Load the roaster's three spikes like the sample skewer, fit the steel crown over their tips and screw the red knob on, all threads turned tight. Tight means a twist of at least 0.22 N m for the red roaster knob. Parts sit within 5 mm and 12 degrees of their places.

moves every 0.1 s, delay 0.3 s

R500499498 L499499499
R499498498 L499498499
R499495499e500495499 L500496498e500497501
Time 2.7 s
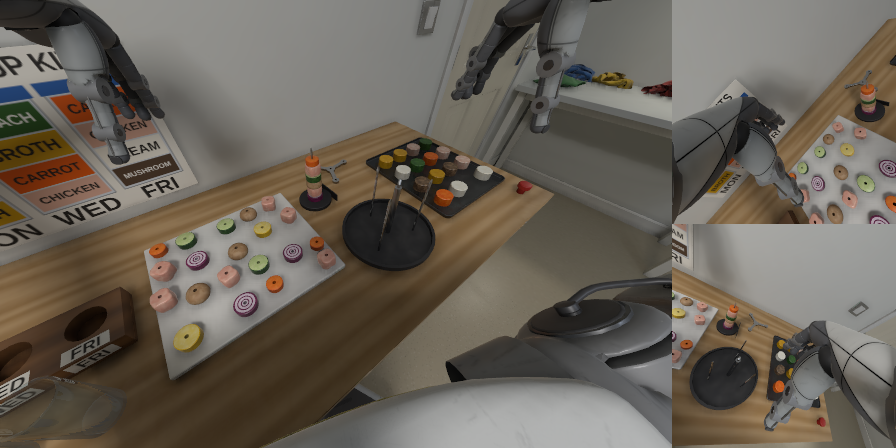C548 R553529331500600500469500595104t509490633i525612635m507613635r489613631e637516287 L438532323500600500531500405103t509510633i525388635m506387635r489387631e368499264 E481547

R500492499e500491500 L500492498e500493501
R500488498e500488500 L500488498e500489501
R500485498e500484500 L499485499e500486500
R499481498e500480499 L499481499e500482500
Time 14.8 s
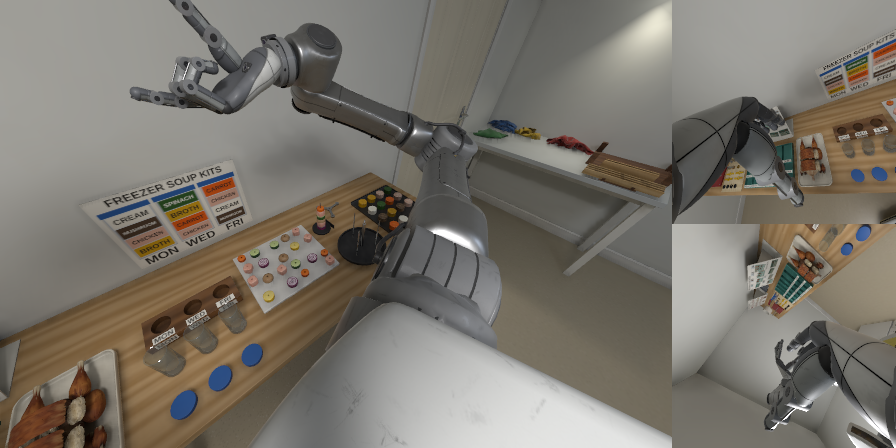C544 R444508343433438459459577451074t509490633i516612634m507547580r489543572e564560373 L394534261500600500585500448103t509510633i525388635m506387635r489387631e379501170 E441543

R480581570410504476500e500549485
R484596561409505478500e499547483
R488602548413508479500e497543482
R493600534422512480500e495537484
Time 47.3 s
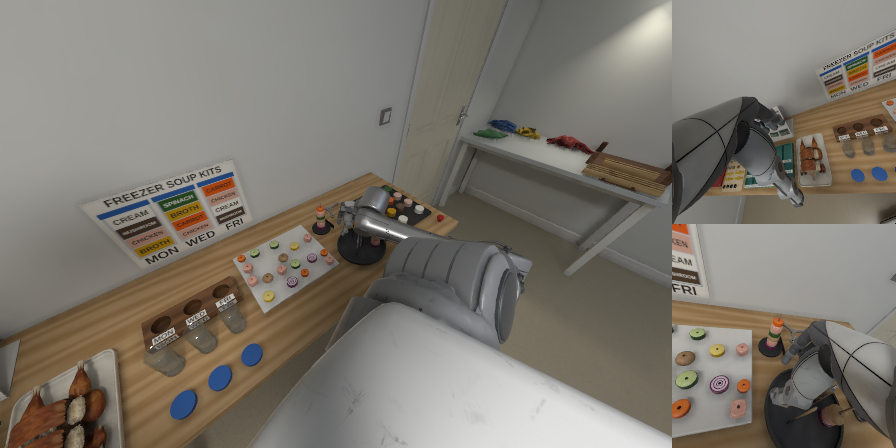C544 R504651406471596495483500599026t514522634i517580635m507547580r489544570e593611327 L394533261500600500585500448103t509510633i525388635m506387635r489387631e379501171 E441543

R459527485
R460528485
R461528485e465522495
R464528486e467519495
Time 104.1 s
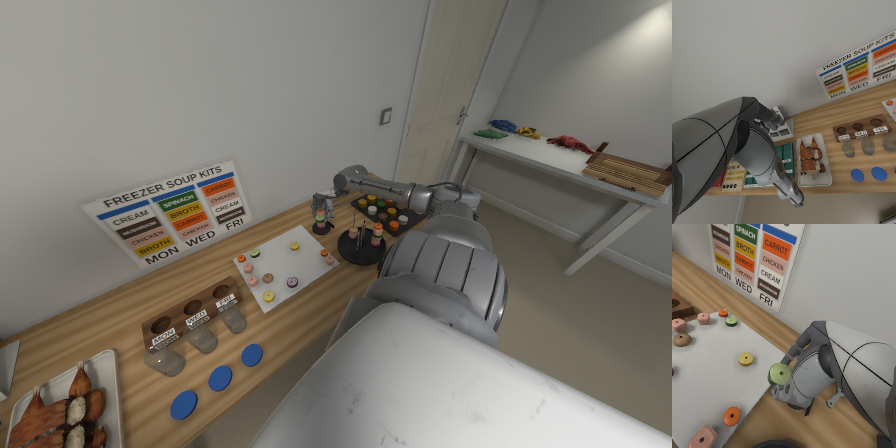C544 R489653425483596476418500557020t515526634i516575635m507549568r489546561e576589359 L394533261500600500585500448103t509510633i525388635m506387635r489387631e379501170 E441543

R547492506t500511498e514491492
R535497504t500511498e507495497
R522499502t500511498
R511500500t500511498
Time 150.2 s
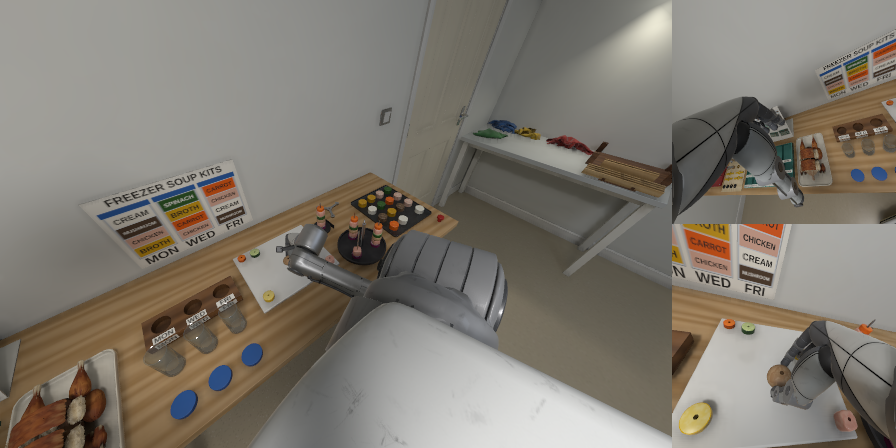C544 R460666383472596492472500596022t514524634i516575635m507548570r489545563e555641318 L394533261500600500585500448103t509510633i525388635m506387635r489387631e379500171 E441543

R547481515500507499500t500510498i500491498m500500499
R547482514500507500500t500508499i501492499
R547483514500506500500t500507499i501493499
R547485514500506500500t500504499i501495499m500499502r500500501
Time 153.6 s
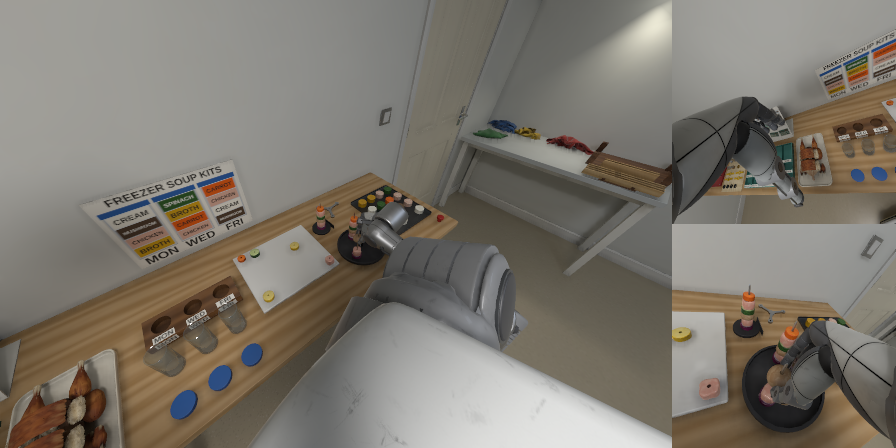C544 R524663404471596500499500600022t514524634i516575636m507548572r489545564e588627306 L394533261500600500585500448103t509510633i525388635m506387635r489387631e379501171 E441543

R501510499t500499500i500501500
R500503499
Rt500499499i500501500
Rt500499500i500501500
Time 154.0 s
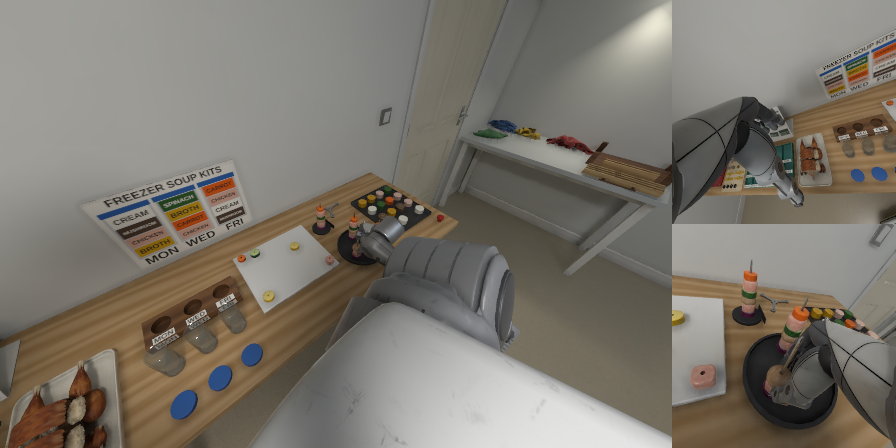C544 R524675404471596500499500600023t514523634i516576636m507548572r489545564e584631302 L394533261500600500585500448103t509510633i525388635m506387635r489387631e379501171 E441543

Rt499496500i500505500
Ri500504500
Rt500498500i500505500m500499503r500499503
Ri500502500m500499505r500499505
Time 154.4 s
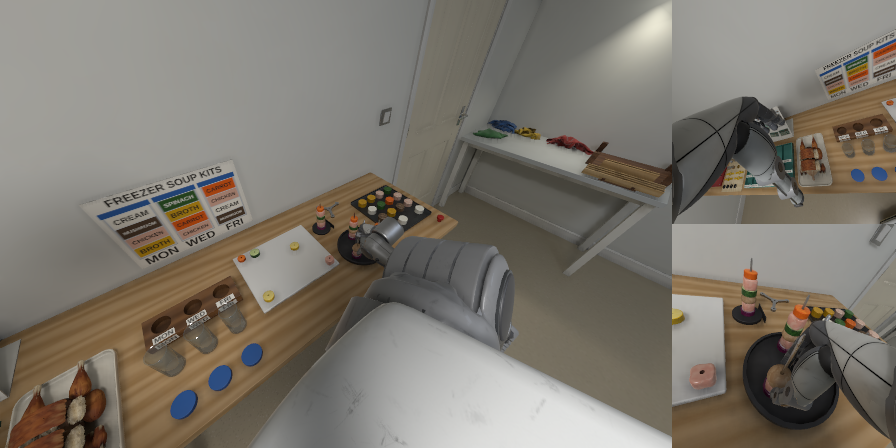C544 R524675404471596500500500600025t514521634i516577636m507548572r489545564e583632302 L394533261500600500585500448103t509510633i525388635m506387635r489387631e379501171 E441543

R501495498t500501500m500500506r500499506
R501489498m500500505
R500478499500500501500r500500503
R500465500
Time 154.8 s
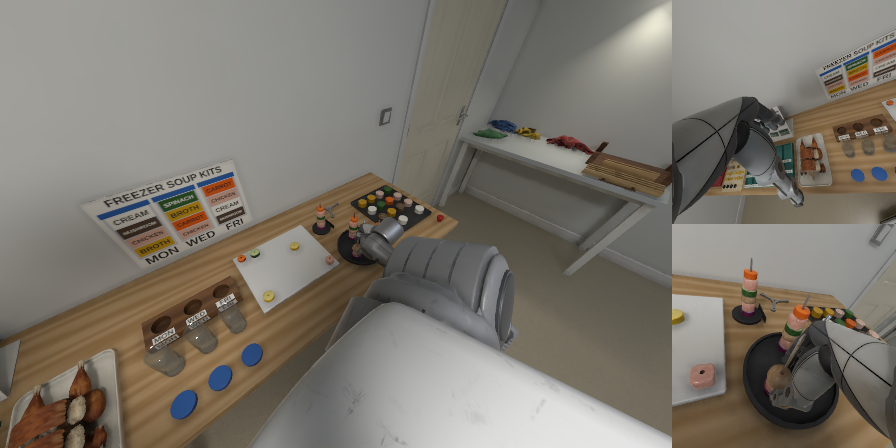C544 R524675404471596500500500600030t513519634i516582636m507547576r489544567e583632302 L394533261500600500585500448103t509510633i525388635m506387635r489387631e379501171 E441543

R500460499
R499464498
R490472499
R476484499e490501518
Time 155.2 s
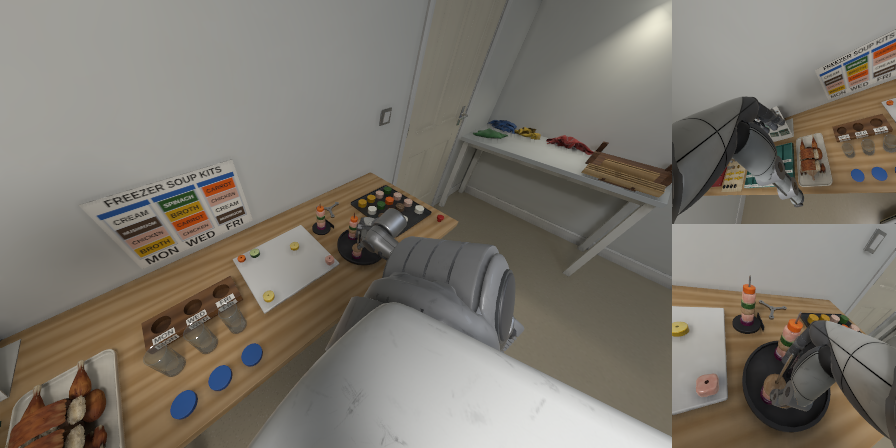C544 R524664404470596500500500600029t513519634i516582636m507547580r489544571e586629303 L394533261500600500585500448103t509510633i525388635m506387635r489387631e379501171 E441543

R462494500e479509520
R453502500e469515520
R449507499t500498500i500502500e463517518
R450509499
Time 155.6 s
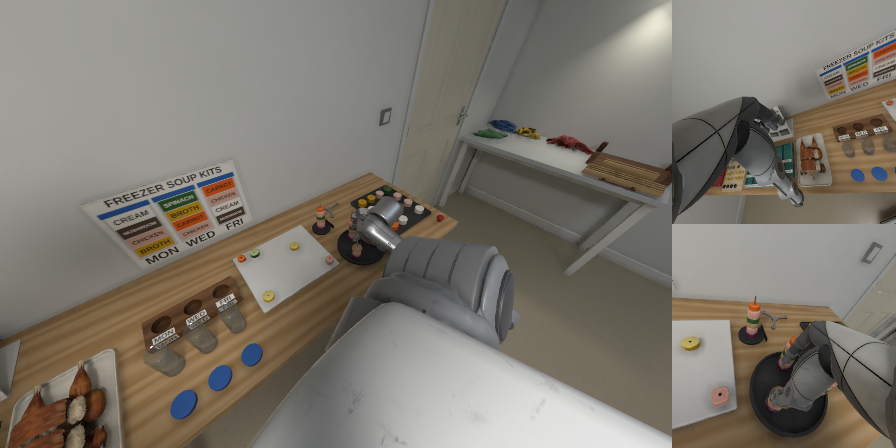C543 R517655404471596500500500600029t513519634i516582636m507547580r489544571e586627309 L394533261500600500585500448103t509510633i525388635m506387635r489387631e379501171 E441543

R450510499
R450511499t500499500
R450512499t500499500
R450513499
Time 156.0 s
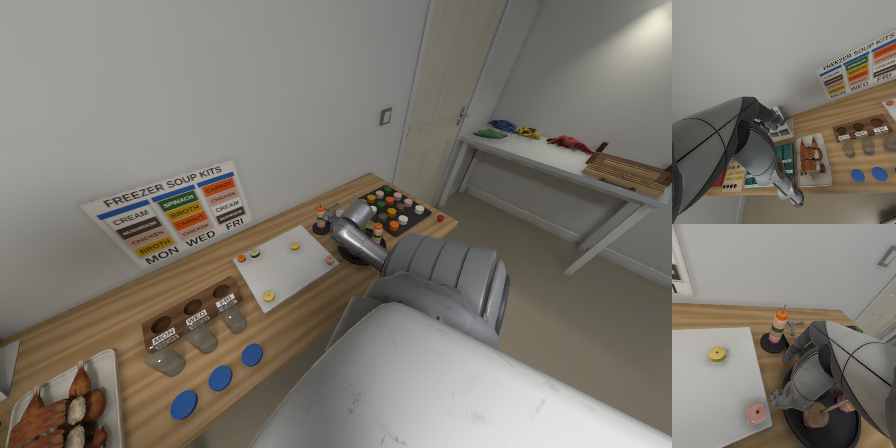C544 R496658405471596500500500600031t513518634i516584636m507547580r489544571e572634316 L394534261500600500585500448103t509510633i525388635m506387635r489387631e379501171 E441543

R450514499
R451513499e459506509
R451513499e459504508
R451513499e458503507
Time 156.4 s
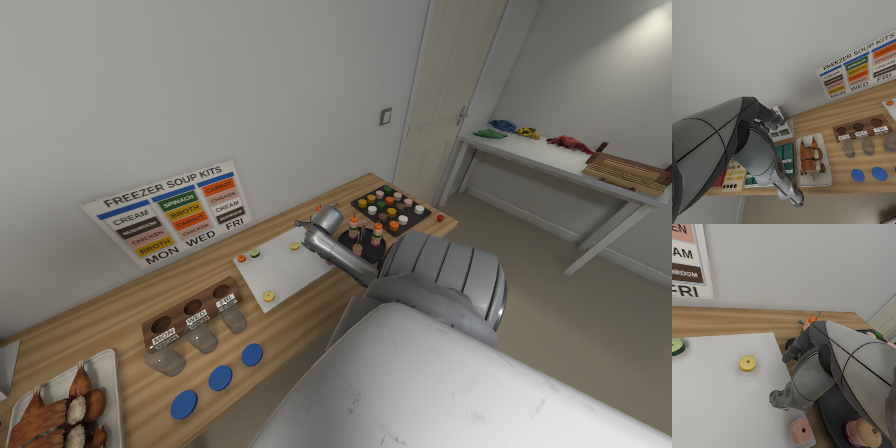C544 R474664405471596500500500600032t513517634i516584636m507547580r489544571e554640321 L394533261500600500585500448103t509510633i525388635m506387635r489387631e379500171 E441543

R451514499e456502506
R451514500e456500505
R450513499e455498505
R451512499e455495505
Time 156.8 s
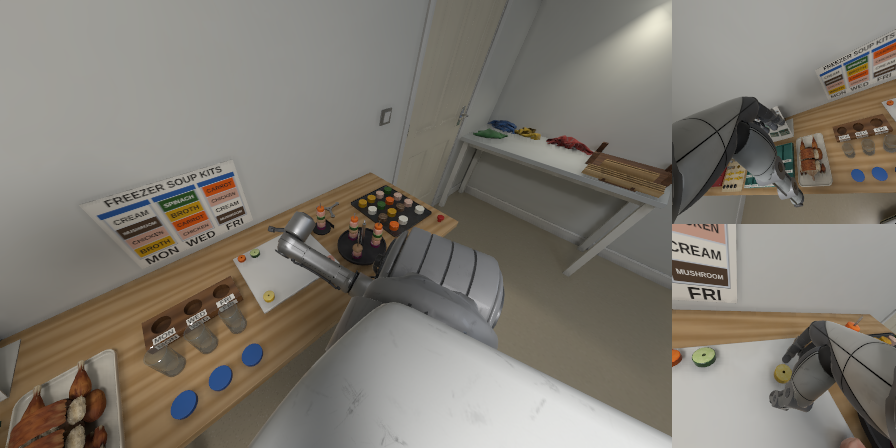C544 R452671405471596499500501600032t513517634i516584636m507547580r489544571e537642325 L394534261500600500585500448103t509510633i525388635m506387635r489387631e379500171 E441543

R453512499e457493504
R455511500501501500500e458491505
R463508499
R476504499
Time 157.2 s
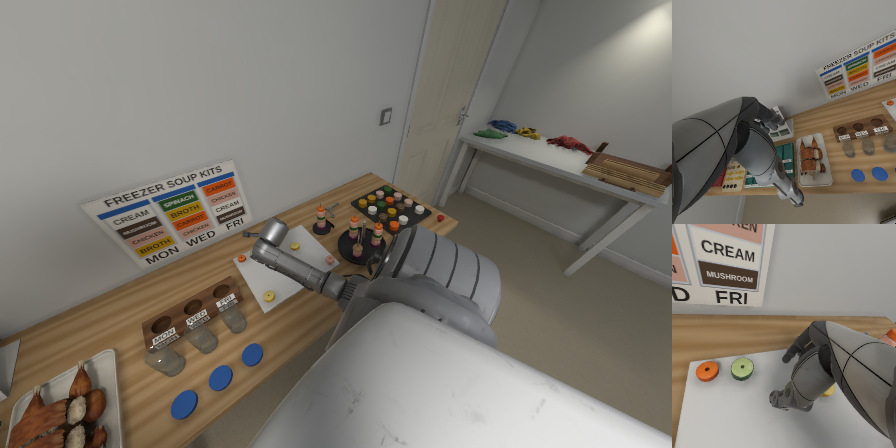C544 R431677406471596499500501600032t513517634i516584636m507547580r489544571e518641327 L395534261500600500585500448103t509510633i525388635m506387635r489387631e380500170 E441543

R488502499500500501500
hold
hold
hold
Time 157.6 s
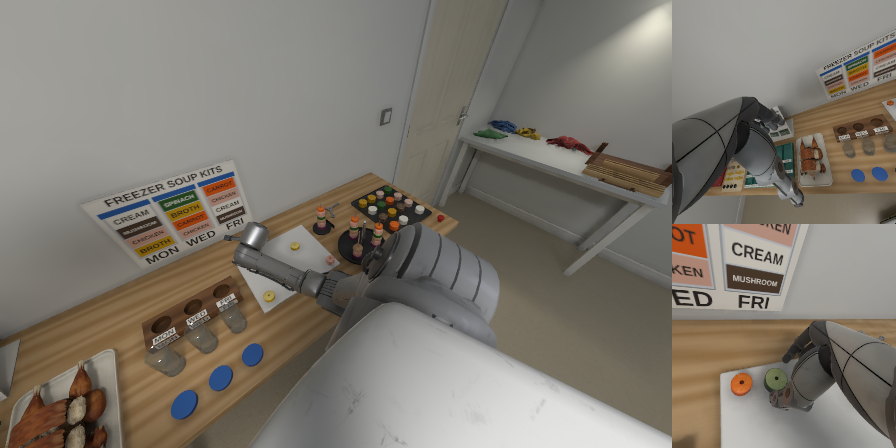C544 R417680406471596500500500600032t513517634i516584636m507547580r489544571e504638328 L395534261500600500585500448103t509510633i525388635m506387635r489387631e380500170 E441543

hold
R500499500
R500500500
R501503500
R502507499t500502500i500497500
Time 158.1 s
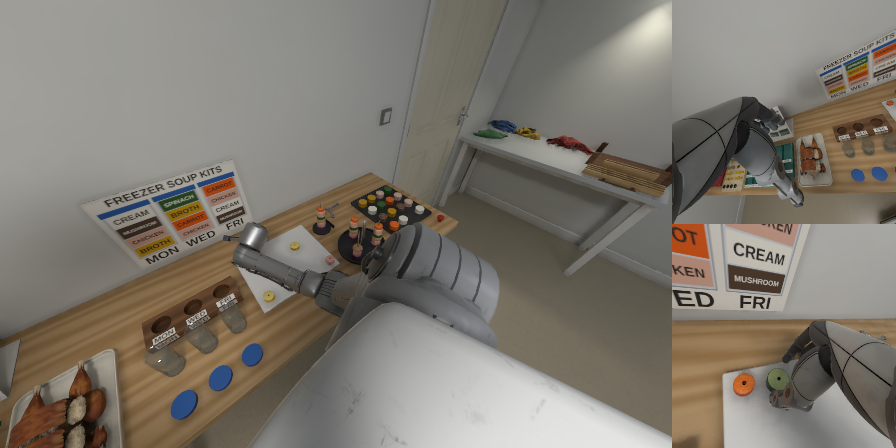C544 R416680406471596500500500600032t513517634i516584636m507547580r489544571e503638328 L395533261500600500585500448103t509510633i525388635m506387635r489387631e380500170 E441543

R502509499t501505500i500494499
R501509499t501508500
R500505499t501509500i500494500
Rt500503500
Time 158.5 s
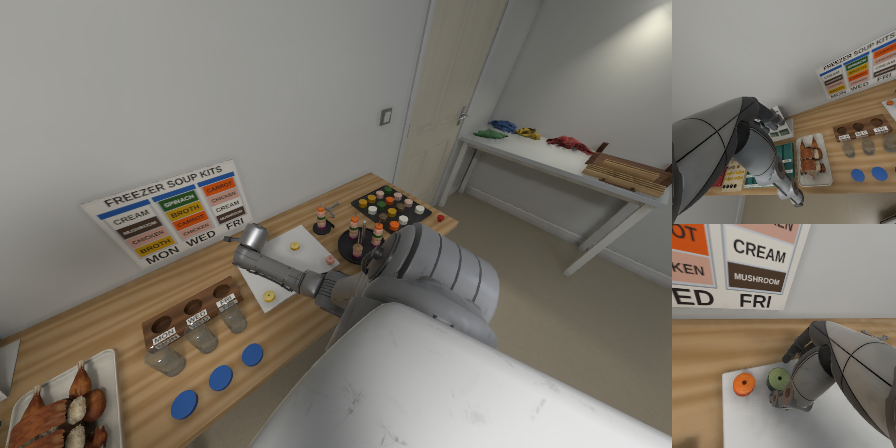C544 R416682406471596500500500600032t513517634i516584636m507547580r489544571e503638328 L395533261500600500585500448103t509510633i525388635m506387635r489387631e380500170 E441543

Rt500503500i500496500
Rt500501499i501497499
Rt500507499i501494499m500500498r500500498
Rt500511498i501490498m500500496r500500497
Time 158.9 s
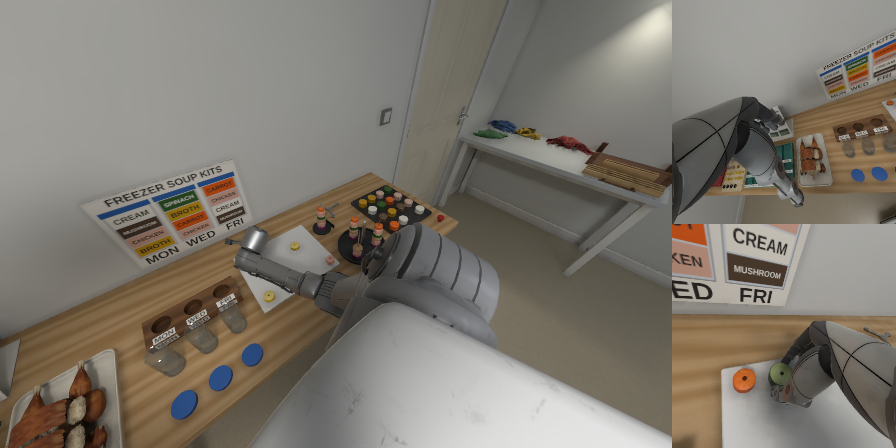C544 R416685406471596500500500600021t514525634i516578636m507547580r489544571e503638328 L395533261500600500585500448103t509510633i525388635m506387635r489387631e380500170 E441543

Rt501511498r500500497
Rt501511498i501489498m500500497r500500497
R501499500t501511498m500500497r500500497
Rt500511498m500500497r500500497
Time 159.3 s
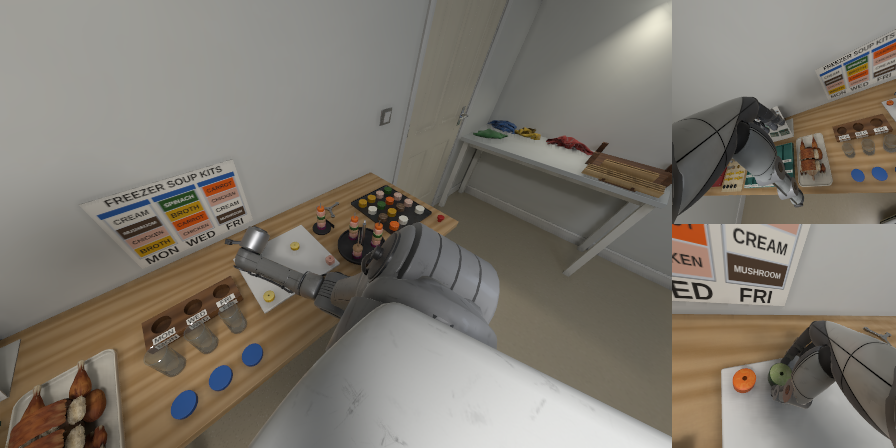C544 R416685406471596500500500600020t514525634i517576635m507547578r489544570e503638328 L395533261500600500585500448103t509510633i525388635m506387635r489387631e380500170 E441543

Rt501511498m500500497r500500497
Rt501511498m500500497r500501497
Rt501511498m500500497r500501497
Rt501511498m500500497r500501497
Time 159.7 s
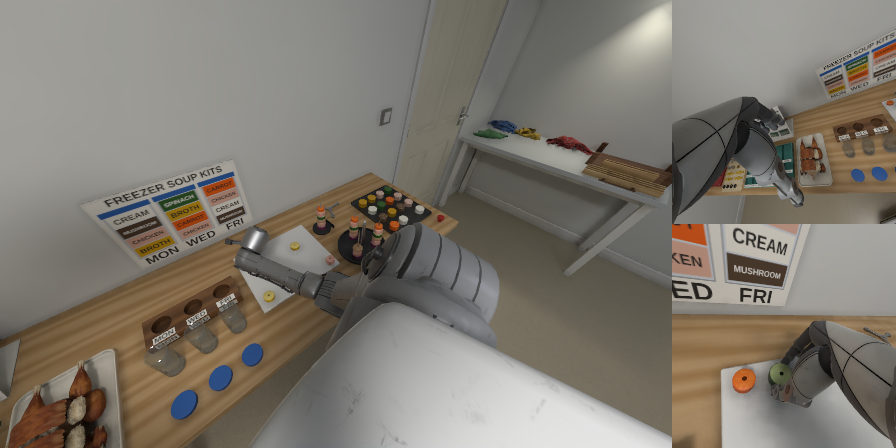C544 R416685407471596500500500600019t515526634i517575635m507547574r489544566e503638328 L395533261500600500585500448103t509510633i525388635m506387635r489387631e380500170 E441543

R502495500t501511498m500501497
R504489499t501511498r500501498
R512482499t501511498m500501499
R524475499t501510498r499501499
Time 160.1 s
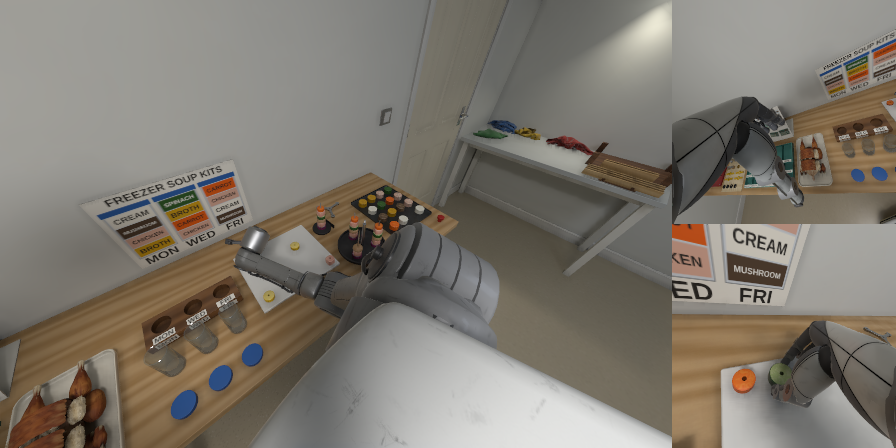C544 R416685407471596500500500600019t515526634i517575635m507547570r489545562e503638328 L395533261500600500585500448103t509510633i525388635m506387635r489387631e380500170 E441543

R537472499t501510498
R544472499t501510498m500501500e535505502
R547474499t501511498e538503502
R549476499t501511498e538502501
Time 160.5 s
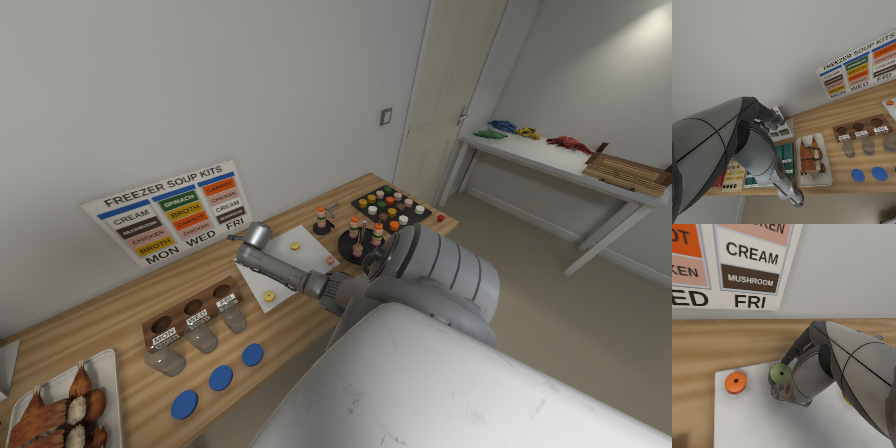C544 R422678406471596500500500600019t515526634i517576635m507548568r489546560e508639328 L395534261500600500585500448103t509510633i525388635m506387635r489387631e380500170 E441543

R550478499t501510498e538501499
R550480498t501510498e538500499
R551480499t501510498
R551481499t501510498
